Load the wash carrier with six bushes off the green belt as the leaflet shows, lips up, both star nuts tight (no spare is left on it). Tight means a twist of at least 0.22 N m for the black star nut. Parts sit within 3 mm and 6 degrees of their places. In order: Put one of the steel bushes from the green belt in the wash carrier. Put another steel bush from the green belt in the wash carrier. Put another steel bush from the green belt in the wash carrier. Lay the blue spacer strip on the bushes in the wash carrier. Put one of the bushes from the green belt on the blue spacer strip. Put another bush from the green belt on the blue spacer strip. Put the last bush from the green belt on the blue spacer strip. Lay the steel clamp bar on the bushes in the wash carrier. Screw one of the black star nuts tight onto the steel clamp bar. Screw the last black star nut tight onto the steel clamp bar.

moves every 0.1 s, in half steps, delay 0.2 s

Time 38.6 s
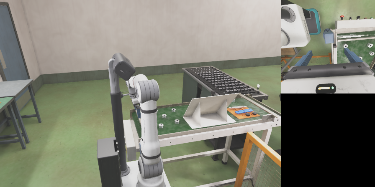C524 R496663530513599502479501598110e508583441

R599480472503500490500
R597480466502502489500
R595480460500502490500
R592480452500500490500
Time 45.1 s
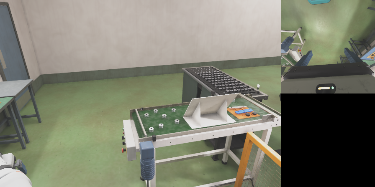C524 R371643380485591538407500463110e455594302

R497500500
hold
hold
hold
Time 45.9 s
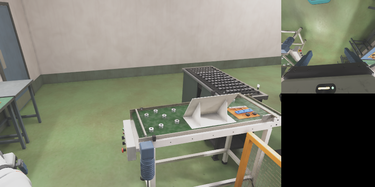C524 R373642381486591538407500464110e455594302

B500500498
B500500496
B503500497
B507500497
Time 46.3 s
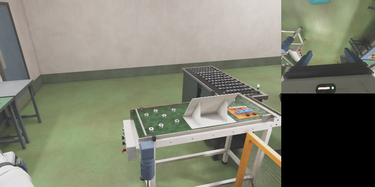C524 R372643382485592538407500463110e454594303

B510500498
B512500499
B514500500
B517500501
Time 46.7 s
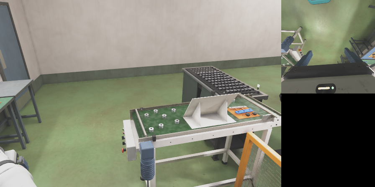C524 R371642385486591538407500464110e453594306

B520501502
B522501502
B524501502
B526501502
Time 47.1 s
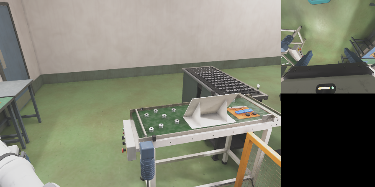C524 R369642392486591538406500465110e451594313

B527501501
B529501501
B532501500
B534501500
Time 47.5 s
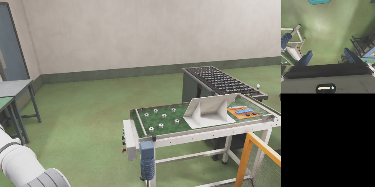C524 R366642401486591538406500465110e447594323

B535501500
B537501499
B539501498
B540501498
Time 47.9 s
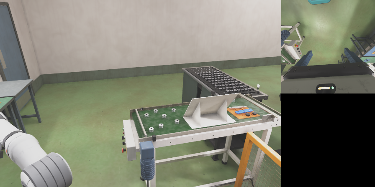C524 R360643416486591538406500465110e442594337

B542501497
B543501497
B545501496
B547500495
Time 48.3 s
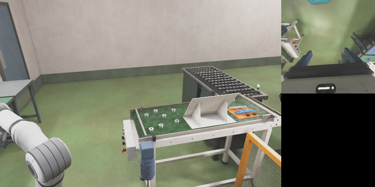C524 R354642433486591538406500465110e435594353

B548500495
B549500495
B550500494
B551500494
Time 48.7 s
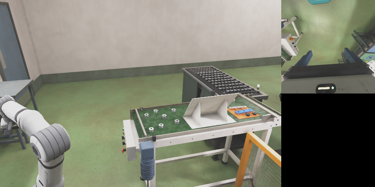C524 R347642452486591538406500465110e428594372

B553500494
B554500494
B555499493
B556499493
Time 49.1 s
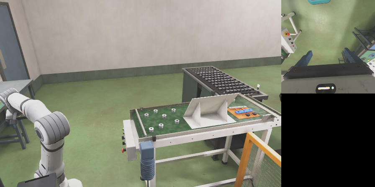C524 R339642473486591538406500465110e420594393

B557499494
B557499495
B558499495
B559499495
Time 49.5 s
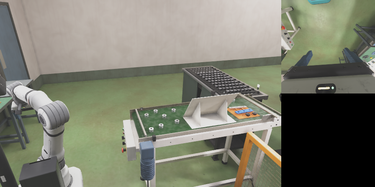C524 R331642497486591538406500466110e412594416

B559499496
B560500496
B561500496
B561499495
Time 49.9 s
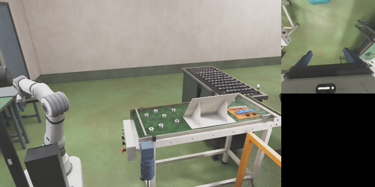C524 R323642521487591538406500467110e403594440

B561499495
B561500497
B561500497
B561499496
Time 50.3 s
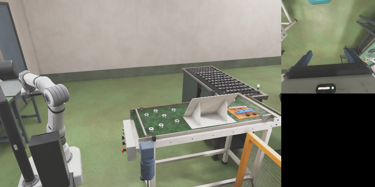C524 R315642547487591538405500467110e394594465

B561499496
B561500497
B561500497
B561500496
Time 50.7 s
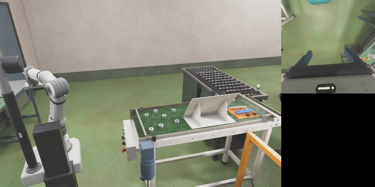C524 R307642573487591538405500468110e386594490

B561500496
B560500496
B559499496
B559499496
